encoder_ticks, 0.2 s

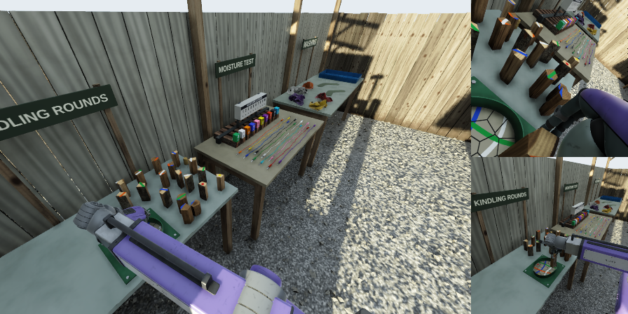R joints -11 90 59 -35 -94 97, 603 -2 194, 1 2 -100, 6 -100 -2, 37, tips 15 16 122, 24 66 123, 6 69 123, -8 29 64, -17 31 56. Torso joints 699. Base. Head -52 37. Camera 10 103 893, 49 -62 -61, -78 -62 0
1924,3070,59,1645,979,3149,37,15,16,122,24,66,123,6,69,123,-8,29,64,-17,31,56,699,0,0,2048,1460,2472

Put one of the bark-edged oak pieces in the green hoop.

1924,3030,60,1647,1013,3173,22,20,55,108,21,46,117,5,49,115,-8,29,63,-16,31,58,699,0,0,2048,1460,2472
